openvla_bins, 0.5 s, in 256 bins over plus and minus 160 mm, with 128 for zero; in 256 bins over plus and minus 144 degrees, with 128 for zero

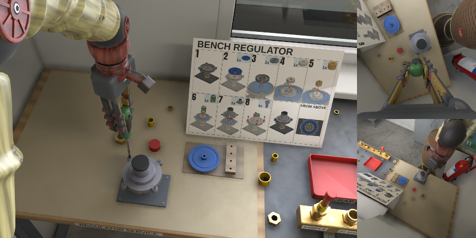R -132 3 873, -1 61 79, -46 70 -55, 30. Camera 950, 1 -61 -79

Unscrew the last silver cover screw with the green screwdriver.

128 128 127 128 94 85 41
